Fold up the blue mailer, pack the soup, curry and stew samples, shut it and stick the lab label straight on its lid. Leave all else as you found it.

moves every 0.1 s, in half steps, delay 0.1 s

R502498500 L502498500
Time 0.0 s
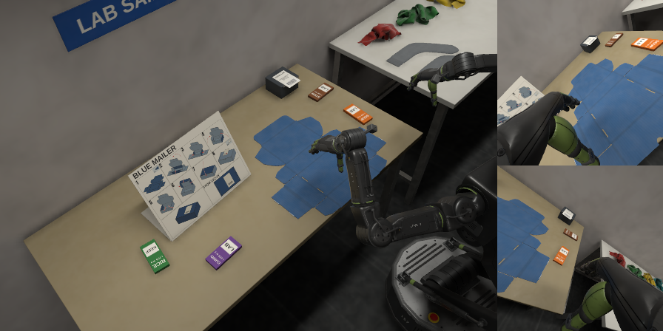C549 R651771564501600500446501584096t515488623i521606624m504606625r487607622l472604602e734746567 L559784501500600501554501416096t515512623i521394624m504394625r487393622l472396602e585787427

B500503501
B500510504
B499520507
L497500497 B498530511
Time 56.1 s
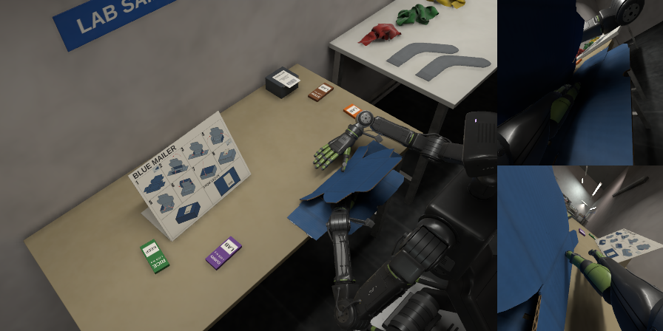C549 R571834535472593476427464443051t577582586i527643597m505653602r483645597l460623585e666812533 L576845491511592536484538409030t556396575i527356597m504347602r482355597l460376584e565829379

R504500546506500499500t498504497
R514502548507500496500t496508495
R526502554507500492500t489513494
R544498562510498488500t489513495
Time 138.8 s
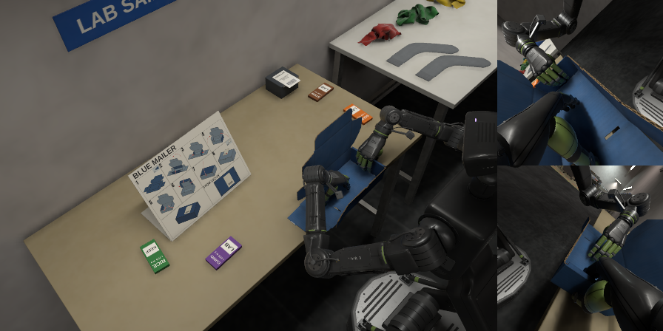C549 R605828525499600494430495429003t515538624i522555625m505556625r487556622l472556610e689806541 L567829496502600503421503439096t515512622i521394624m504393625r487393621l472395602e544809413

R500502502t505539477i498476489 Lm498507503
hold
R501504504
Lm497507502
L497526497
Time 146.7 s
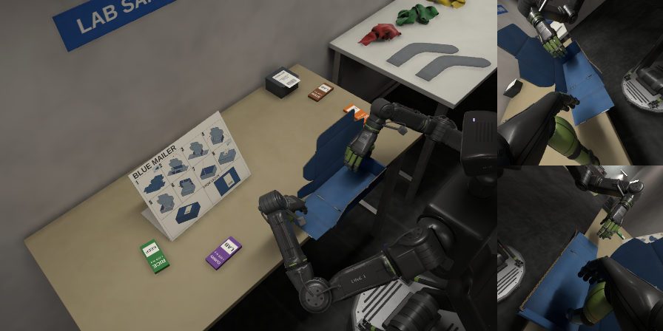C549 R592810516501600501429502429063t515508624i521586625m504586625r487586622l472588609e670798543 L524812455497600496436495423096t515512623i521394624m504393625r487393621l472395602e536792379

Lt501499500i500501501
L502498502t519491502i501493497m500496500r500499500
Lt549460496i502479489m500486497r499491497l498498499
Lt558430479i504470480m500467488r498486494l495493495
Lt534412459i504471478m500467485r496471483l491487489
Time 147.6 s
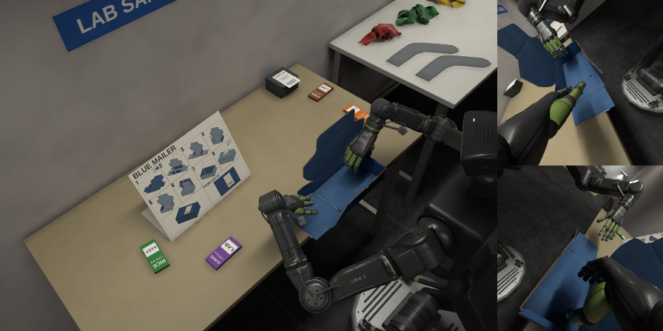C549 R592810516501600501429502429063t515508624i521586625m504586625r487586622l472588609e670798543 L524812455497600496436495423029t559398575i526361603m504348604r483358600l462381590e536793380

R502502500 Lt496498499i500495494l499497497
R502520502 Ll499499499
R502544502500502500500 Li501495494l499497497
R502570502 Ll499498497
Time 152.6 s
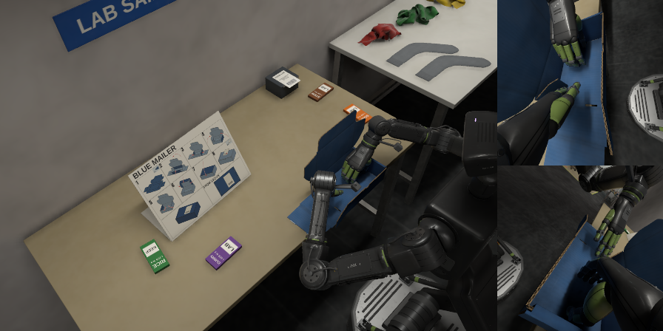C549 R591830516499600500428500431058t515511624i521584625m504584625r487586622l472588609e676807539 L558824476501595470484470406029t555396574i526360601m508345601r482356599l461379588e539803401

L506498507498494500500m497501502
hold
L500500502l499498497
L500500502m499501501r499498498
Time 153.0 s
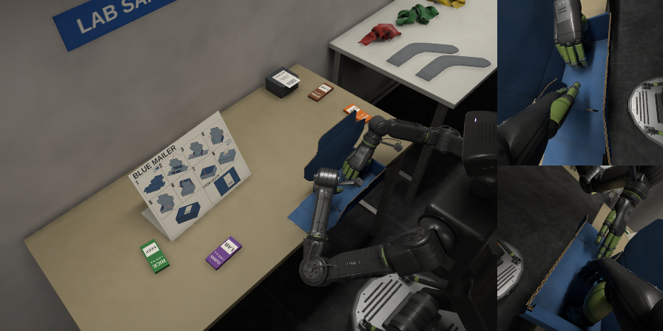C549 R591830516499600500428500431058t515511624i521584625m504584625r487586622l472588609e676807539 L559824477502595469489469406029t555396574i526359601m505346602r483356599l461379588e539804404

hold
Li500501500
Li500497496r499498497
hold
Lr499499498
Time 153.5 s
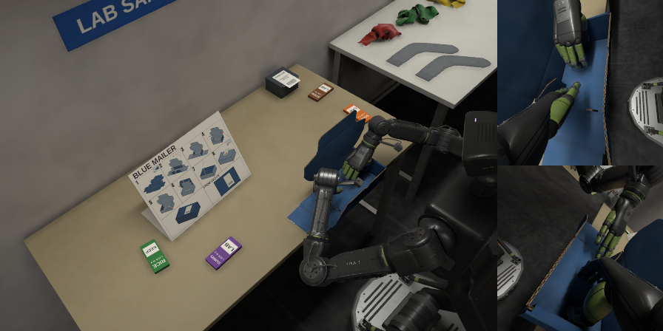C549 R591830516499600500428500431058t515511624i521584625m504584625r487586622l472588609e676807539 L560824477502595469489469406028t555396574i526361602m504346602r483356599l460379588e539804404

L498494500502502500500r499498496
L493486497502506500500i501497496r499497495
L483466489506516499500i500501500
L475448481510524498500i501497496r500497494
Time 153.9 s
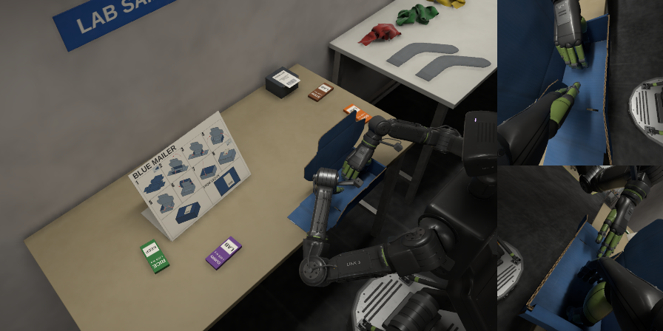C549 R591830516499600500428500431058t515511624i521584625m504584625r487586622l472588609e676807539 L559823476501595470486470406028t555396574i526359601m504347602r482357600l460379588e539803403

L473440471512528497500m500499499r500496494
L476442466513528495500m500499498r500497496
L482454473511524496500m500500499
L488468482507516496500r500498498
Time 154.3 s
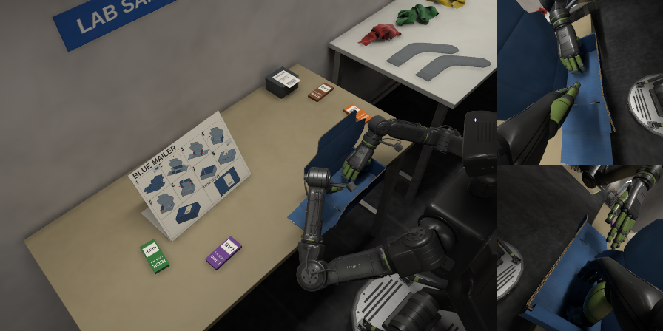C549 R591830516499600500428500431058t515511624i522584625m504584625r487586622l472588609e676807539 L553810471498598479467479408029t555396574i527359601m504346602r482356599l460379588e536798397

L494484491502508500500i500501500m500500501
L498496498500502500500i500497496
L500500502r500498497
Lr500499498
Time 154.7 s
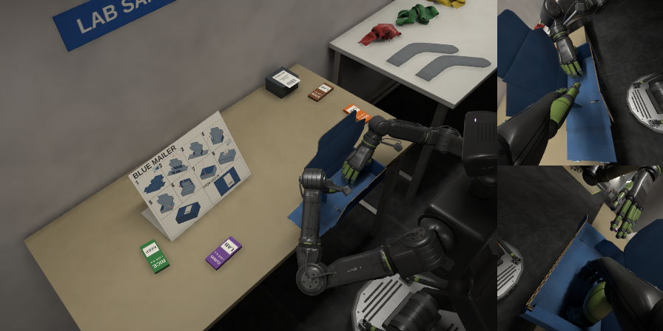C549 R591830516499600500428500431058t515511624i521584625m504584625r487586622l472588609e676807539 L551806468498598483459483410028t555396574i526360602m504346602r482354597l460379588e535796395

Lr500500499
Lr500502502
L498500502i500501500
Li500498497
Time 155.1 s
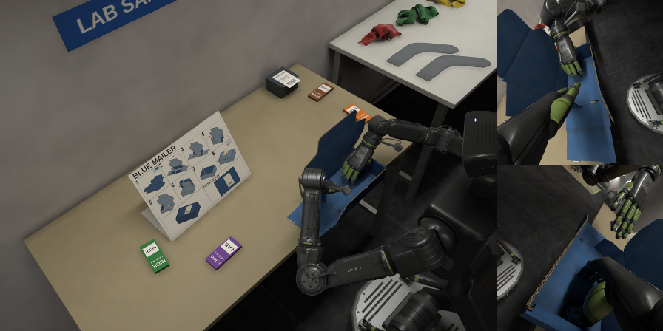C549 R591830516499600500428500431058t515511624i521584625m504584625r487586622l472588609e676807539 L551806468498598482459483410028t555396574i526360601m504346602r482355597l460379588e535796395

hold
L501500504
hold
L500500502
L492500490500504500500
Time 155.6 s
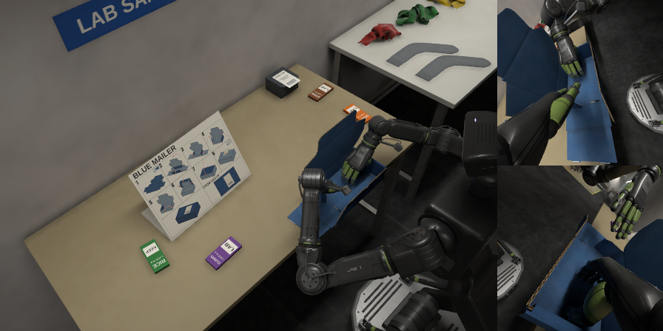C549 R591830516499600500428500431058t515511624i521584625m504584625r487586622l472588609e676807539 L551807469498598482459483410028t555396574i526360601m504346602r482355598l460379588e535796395

L478504472502508502500
L461508451506512501500
L444510430508516500500
L442514420508518500500
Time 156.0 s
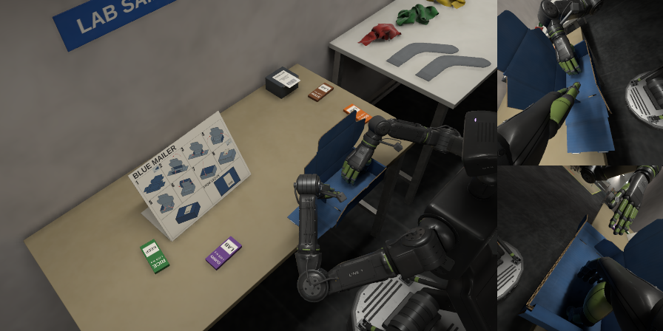C549 R591830516499600500428500431058t515511624i522584625m504584625r487586622l472588609e676807539 L546808462496599485454485412028t555396574i526360601m504346602r482355598l460379588e536795387

L449520417510520500500
L474530420510520498500
L506540423507520496500
L541536444503516497500
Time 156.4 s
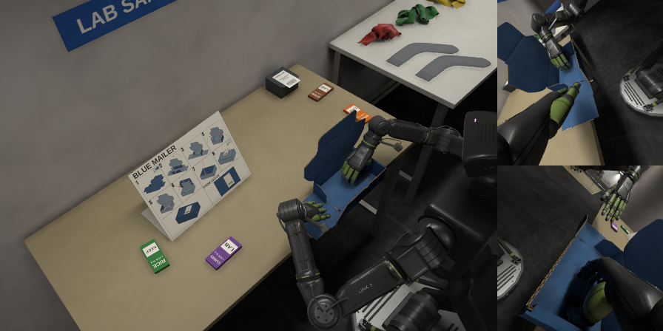C549 R591830515499600500428500431058t515510624i521584625m504583625r487586622l472588609e676807539 L536814442496600495440493420028t555396574i526360601m504346602r482355598l460379588e543788359

L574524472498510500500e523452444
L592518490e516458462
L598516499496502501500
L573528505
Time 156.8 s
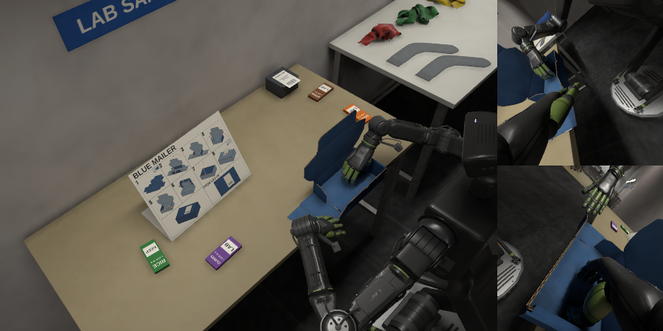C549 R591830516499600501428500431058t515511624i521584625m504584625r487586622l472588609e676808539 L552819436495600495435492424028t555396574i526360601m504346602r482356598l460379588e547780350

R505526503 L531546510498502500500
L491542514496500501500
R505528503 L457522519495500503500
L445504528493500504500
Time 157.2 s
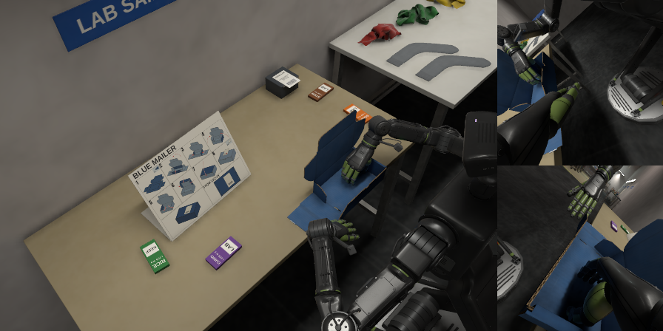C549 R591830516499600501428500431058t515511624i521584625m504584625r487586622l472588609e676808539 L557827437493599492435490425028t555396574i526360601m504346602r482355598l460379588e547787353

L448494542489500504500
L459488556485500505500
L473484565485500505500e467534601
L488484570483500506500e469520605
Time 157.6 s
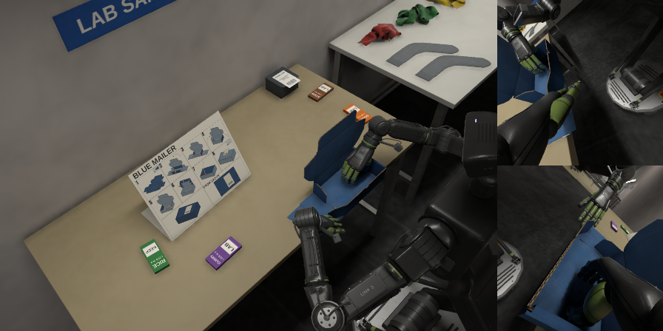C549 R591830515499600501428500431058t515510624i521584625m504584625r487586622l472588609e676808539 L546826447490598483435481427028t555396574i526360601m504346602r484356598l460379588e541797372

L503482573481500506500r498499499e472510608
L521480569479502507500r497499499e473490604
L534478562477502507500m499503503r499499499e476472597
L542478554479502507500m499499498e482464586
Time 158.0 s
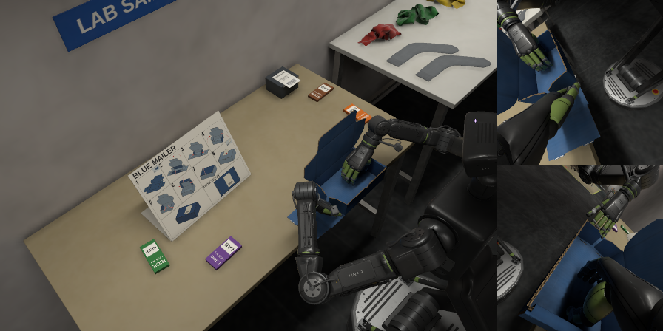C549 R591830516499600500428500431058t515510624i522584625m504583625r487586622l472588609e676808539 L548823459486595470435469431028t555396574i526360601m505347604r482355597l460379588e536798391

L548482543480502504500m499497496r501500500e485458575
L541488528486502503500i501495494m500497496e491466551
L526494517492500502500t499499499i502495493m500499499e496480528
L512500510496500501500i502495493l500498498e499490513
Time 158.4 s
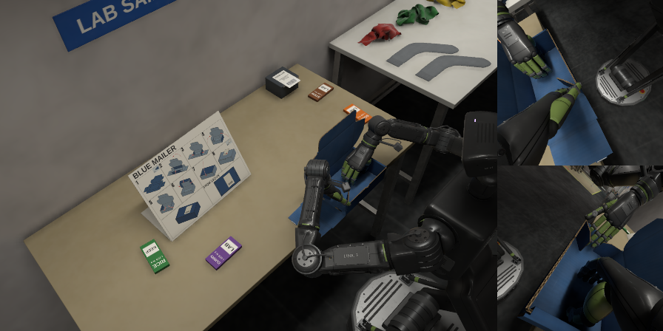C549 R591830516499600500428500430058t515510624i522583625m504583625r487586622l472588609e676808539 L556818467482589457435457437029t558397575i525361602m504346602r482355597l460379588e533789406

R504526501 L503500503t498499500i502496493l500498497
Li502496493
Lt497498500i502496493
Li502497493l499497496
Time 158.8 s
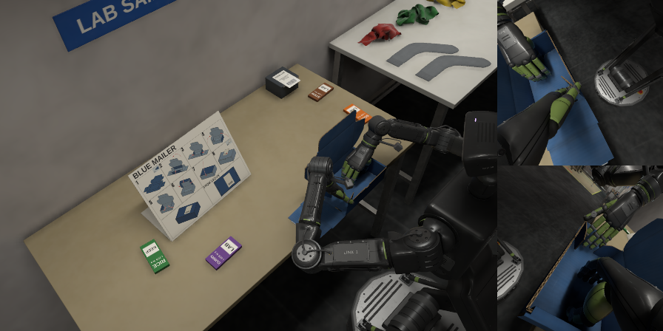C549 R591830516499600500428500431058t515510624i522583625m504583625r487586622l472588609e676807539 L558818468482588456436455438030t557397574i526358599m504346602r482355597l461379588e533788408

Li502497494
Lt496499500i502499496
Lt498499500i502497494
L500498502500500500500t497499500i502500499l500498498
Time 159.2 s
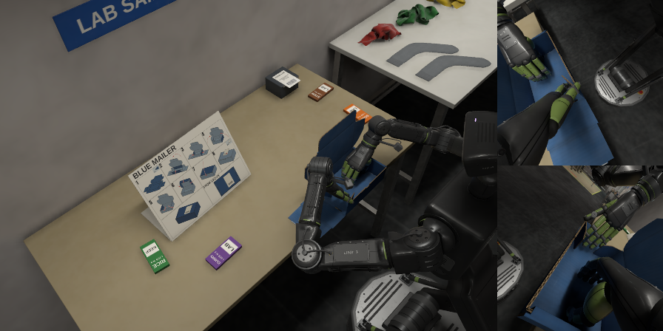C549 R591830516499600500428500431058t515510624i522583625m504583625r487586622l472588609e676807539 L558818468482588456435456438031t556396574i527355593m504346602r482355597l460378586e533788408

L500492500502500500500e494486493
L497476488514498499500i501501502l500498497e490476461
L496456470528494498500i501501502e490474426
L498450453538492494500t501501500i501500502l500501500e497478390
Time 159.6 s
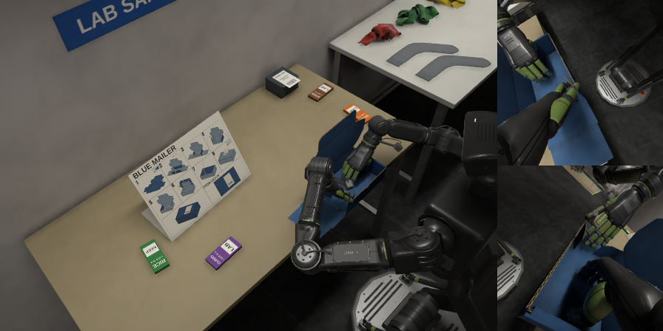C549 R591830516499600500428500430058t515510624i522583625m504583625r487586622l472588609e676807539 L557815467483591463436461434030t554395574i528355593m504346602r482355597l460376584e531784399

L503460438541488491500t502501500i501500502l500501501
L497486431540484487500i499500502
L484518426535482482500i498501502
L473536424531480481500
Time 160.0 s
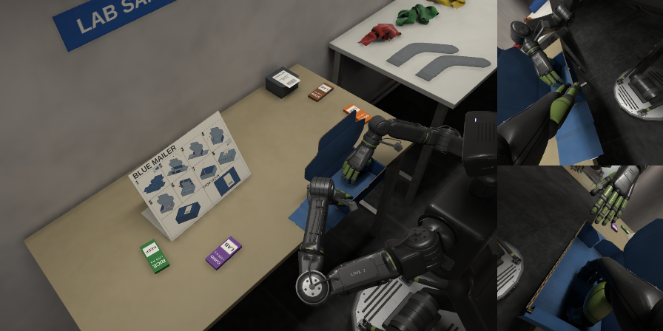C549 R591830516499600500428500431058t515510624i522583625m504583625r487586622l472588609e676807539 L557809454493599491442489420031t555396574i528355595m504346602r482355597l460377585e537777364

L470544427529478482500
L469546431527478484500
L469540443524480487500
L475528458519486492500
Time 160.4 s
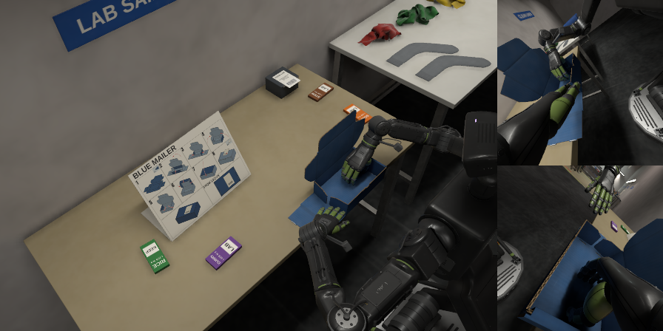C549 R591830515499600500428500431058t514510624i522583625m504583625r487586622l472588609e676808539 L551819438506599512455514412030t555396574i527356596m504346602r482355597l460377585e553754342

R505528503 L483514479509492496500
hold
hold
hold
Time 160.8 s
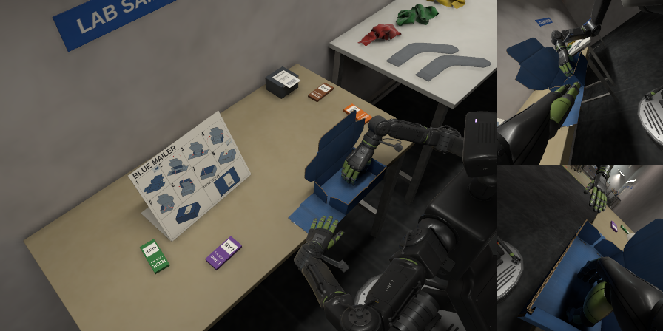C549 R592830515499600501428500431058t514510624i522583625m504583625r487586622l472588609e676808539 L549822434509598520461521411030t555396574i527356596m504346602r482355597l460377585e555751340

L501500504
hold
hold
L499500506
hold
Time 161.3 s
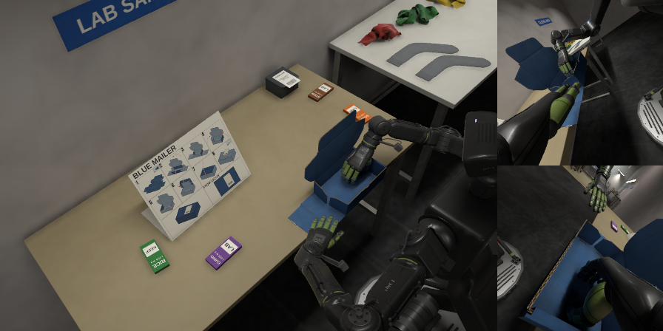C549 R592830515499600501428500431058t514510624i522583625m504583625r487586622l472588609e676808539 L549822434509598519460521411030t555396574i527356596m504346602r482355597l460377585e555751340

hold
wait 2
L503498505500502500500
L509498512500506500500
L514498519502510498500
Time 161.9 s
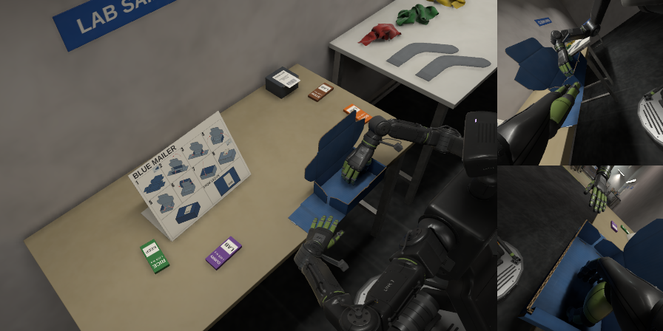C549 R592830515499600501428500431058t514510624i522583625m504583625r487586622l472588609e676808539 L549822435509598519459521411030t555396574i526356596m504346602r482355597l460377585e555752341

L519496522502512498500
L522494526502514498500
L529494531503518497500
L534494534505520497500
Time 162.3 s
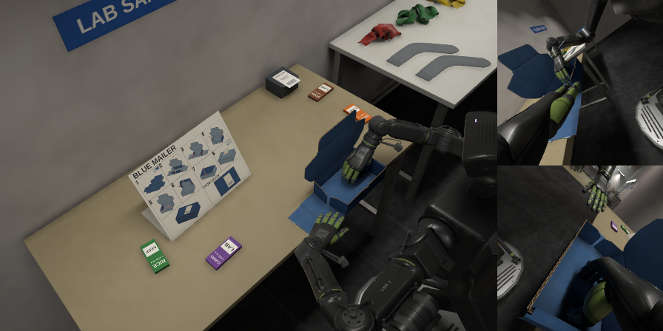C549 R592830515499600501428500431058t514510624i522583625m504583625r487586622l472588609e676807539 L554821439512597520451523416030t555396574i526356596m504346602r482355597l460377585e551758344

L539490537507520496500
L541488536509520496500
L540486534509520496500
L540484532509520496500e486544521
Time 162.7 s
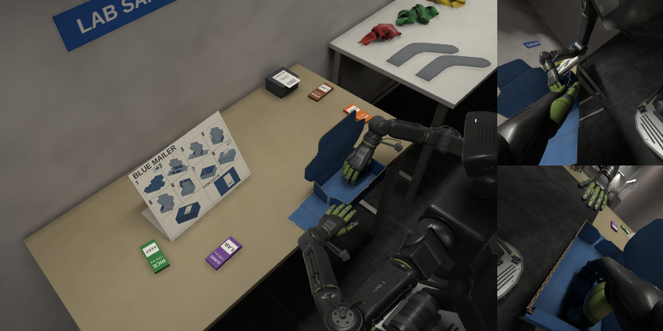C549 R592830515499600500428500431058t514510624i522583625m504583625r487586622l472588609e676807539 L563819446518596523439529426030t555396574i526356596m504346602r482355597l460377585e546766348

L537484529511518496500e491552516
L532484524513514493500e503580512
L527480521513510495500e511586506
L517480515513504495500e518576506
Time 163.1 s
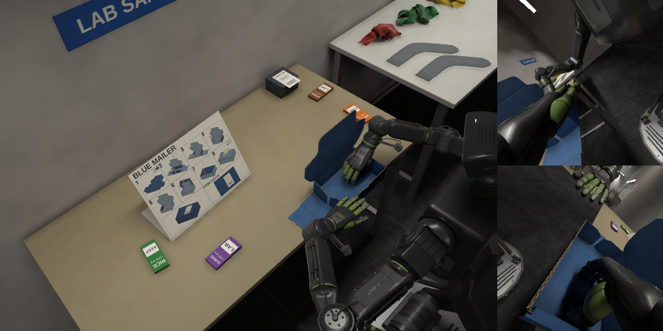C549 R592830516499600500428500431058t515510624i522583625m504583625r487586622l472588609e676808539 L571815452525592529432538438030t555396574i526356596m504346602r482355597l460377585e546782352

L510482510514500497500e527574502
L502486502512496497500e536576498
L493490495509492496500e543570491
L485494489507486496500e551564489
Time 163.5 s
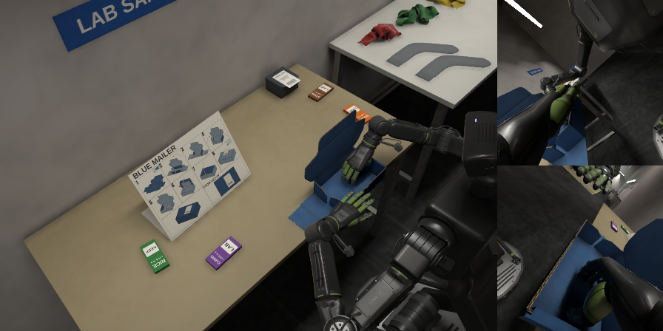C549 R592830516499600500428500431058t515510624i522583625m504583625r487586622l472588609e676808539 L573811453527589537433545441030t555396574i526356596m504346602r482355597l460377585e551794351

L479498480506482499500e558560485
L476504473502480500500e564552482
L472510465498476498500e568544481
L468512458495474497500e569534479
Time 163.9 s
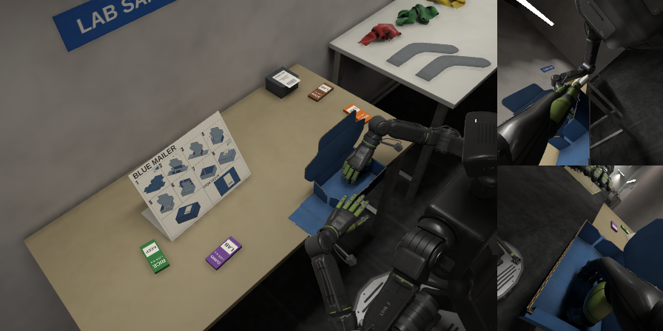C549 R592830515499600501428500431058t514510624i522583625m504583625r487586622l472588609e676808539 L569811448523586545442549435030t555396574i526356596m504346602r482355597l460377585e564808348

L469516451493472497500e569526479
L473518449489472498500e569520479
L476520448487474499500e565514480
L478520447487474499500e561506481
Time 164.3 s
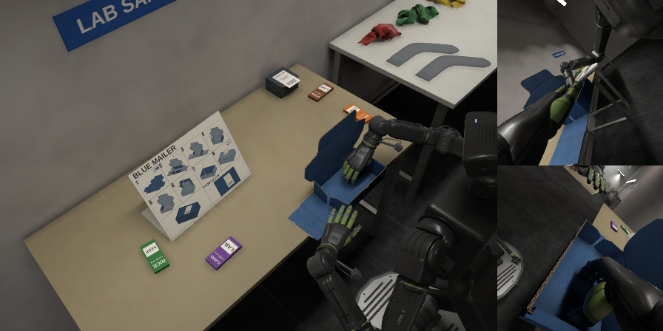C549 R592830515499600501428500431058t514510624i522583625m504583625r487586622l472588609e676808539 L561815435514588545461547421030t555396574i526356596m504346602r482355597l460377585e584815342

L482518447487476499500e555502482
L487516450487478499500e550500485
L491514457487482499500e543498489
L492510465487486499500
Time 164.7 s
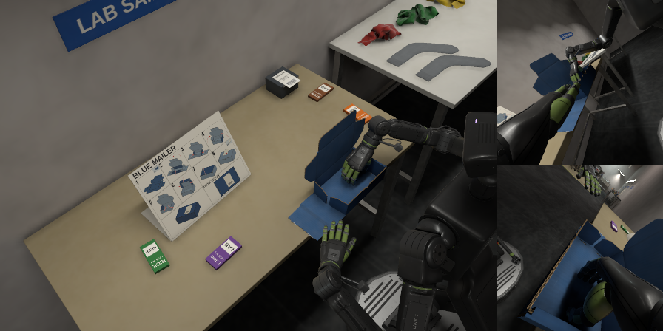C549 R592830515499600501428500431058t514510624i521583625m504583625r487586622l472588609e676808539 L558819424508591540475541412030t555396574i526356596m504346602r482355597l460377585e594816339

L494508473491488498500
L496506482494492499500
L498502492496496499500
hold
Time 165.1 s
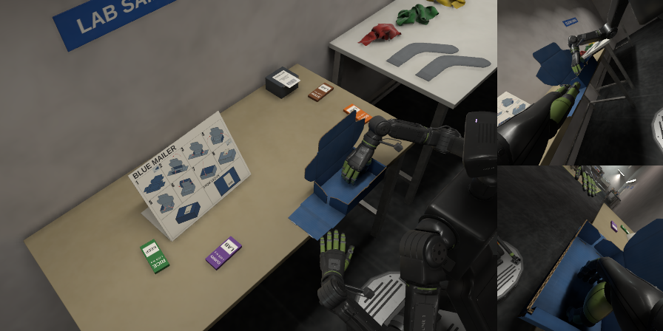C549 R592830515499600501428500431058t514510624i521583625m504583625r487586622l472588609e676808539 L557821416506594534484535408030t555396574i526356596m504346602r482355597l460377585e600815337

L498500502
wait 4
L499498504
hold
hold
L499502504
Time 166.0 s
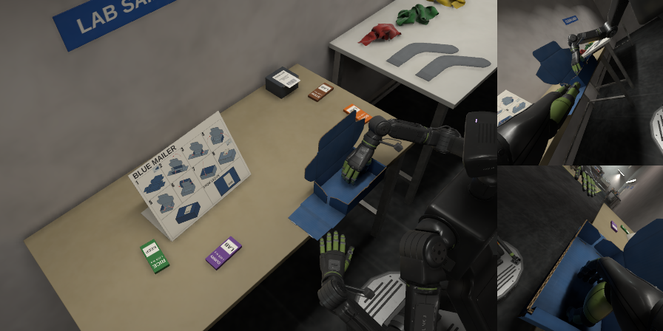C549 R592830515499600501428500431058t514510624i521583625m504583625r487586622l472588609e676808539 L557821416506594534485535407030t555396574i526356596m504346602r482355597l460377585e600815337

L503518514502500500500
L507538525506502499500
L512562536512502497500
L516580546514502499500
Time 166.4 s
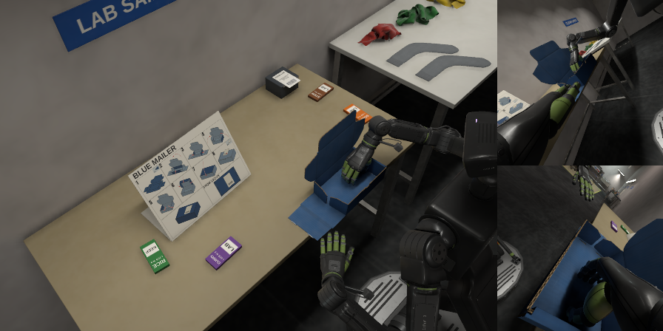C549 R592830515499600501428500431058t514510624i521583625m504583625r487586622l472588609e676808539 L558830421507592539484539409030t555396574i526356596m504346602r482355597l460377585e604818340

L516590548516502499500
L512590545516500499500
L498578539516498497500
L487562534514498497500
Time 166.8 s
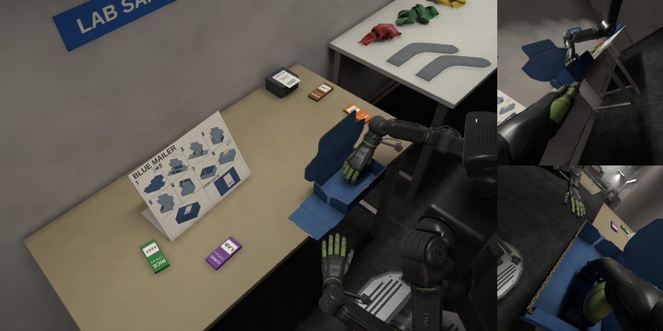C549 R592830515499600501428500431058t514510624i521583625m504583625r487586622l472588609e676808539 L561847429509587548484549414030t555396574i526356596m504346602r482355597l460377585e611825347

L474534532508500498500
L466508530504502499500
L468488523500506500500
L475476518498508500500
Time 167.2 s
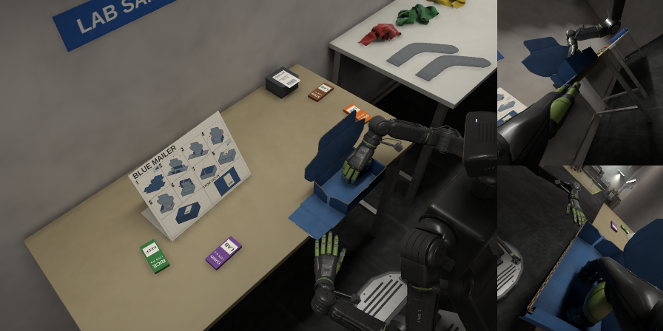C549 R592830516499600501428500431058t514510624i522583625m504583625r487586622l472588609e676808539 L555852437511584553483554418030t555396574i526356596m504346602r482355597l460377585e605830354

L482464512496508501500
L488456509496510501500
L488452511494512501500
L485452516495516503500
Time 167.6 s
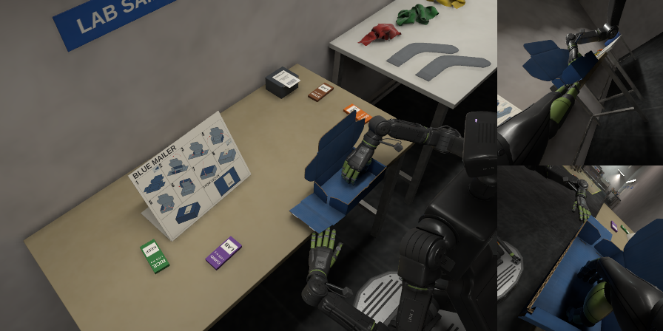C549 R592830515499600501428500431058t514510624i521583625m504583625r487586622l472588609e676808539 L552843438514586549476551417029t555396574i526356596m505348604r482355597l460377585e594828353

L484452520493520504500
L482452522492524502500
L481448527490528502500
L482442530489530504500m500497496
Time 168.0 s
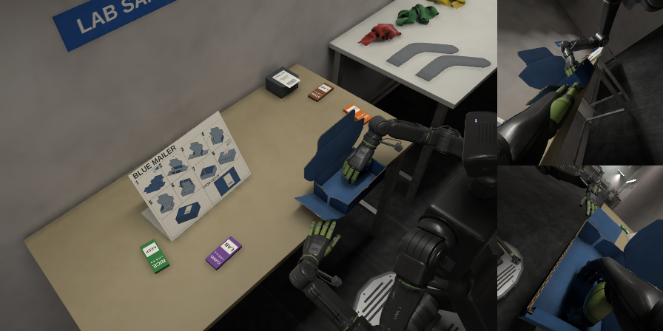C549 R592830515499600501428500431058t514510624i522583625m504583625r487586622l472588609e676808539 L548833442520589540459545420029t555396574i526356596m504349604r482355597l460377585e576823356

L490440537491530506500
L497440542491528506500m500496495
L504444546491522506500m500496495
L513448550495518503500
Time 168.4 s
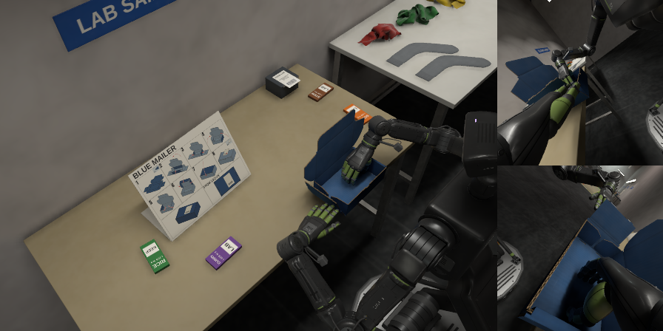C549 R591830515499600500428500431058t515510624i522583625m504583625r487586622l472588609e676808539 L548820450523593528441536428030t555396574i526356596m504347602r482355597l460377585e556815366

L516460544497514503500
L513474532498508502500
L508488519500504500500
hold
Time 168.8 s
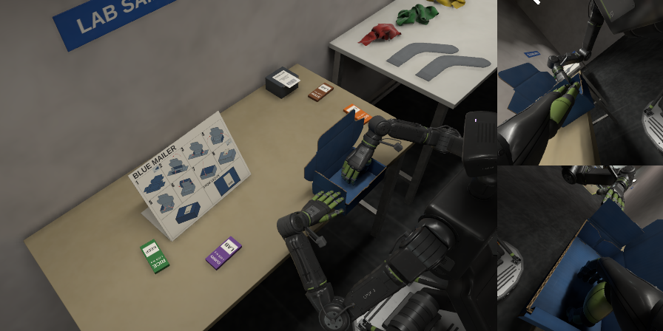C549 R591830516499600500428500431058t515510624i522583625m504583625r487586622l472588609e676808539 L550814457523594524435534432031t555396574i526356596m504345600r482355597l460377585e550813374

Lm500499499
hold
Li500501501m500501502
Lt510507504i499505506m500504504r500501501
Lt523532520i498514514m500510510r501506506l501501502
